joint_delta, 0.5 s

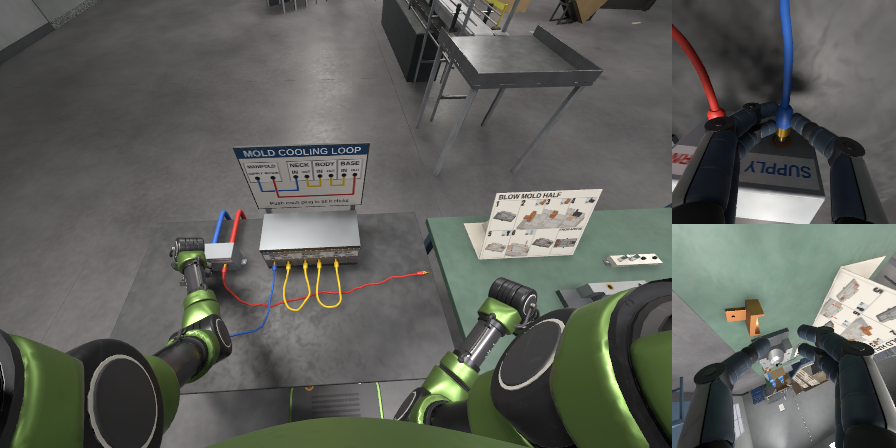R joints 48 -15 119 -37 -93 -41, 278 -565 210, 33 -58 -74, 94 11 34, 30, tips 0 -24 145, 12 23 147, -12 23 147. L joints 27 17 65 -34 -63 -105, 527 497 63, 9 -5 -99, 1 100 -5, 11, tips 0 14 144, 12 -14 146, -12 -14 146. Torso joints 822. Base. Camera 104 -3 977, 57 -3 -82, -6 -100 0

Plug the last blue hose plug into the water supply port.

R496502497498498502500t500500500i500500500m500500500 L487545434490510526489t500472485i500526486m500526486 B500500501
